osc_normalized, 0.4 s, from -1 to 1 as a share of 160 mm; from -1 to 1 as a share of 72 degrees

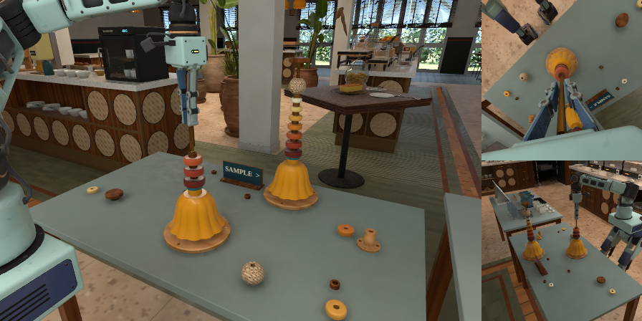R 482 -29 343, 0 0 -100, 42 91 0, 17. Base. Camera -106 -493 524, 81 44 -38, 48 -88 0

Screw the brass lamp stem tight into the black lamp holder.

[0.001, 0.002, 0.000, 0.000, -0.001, 0.192, 0.66, 0.000, 0.000, 0.000]
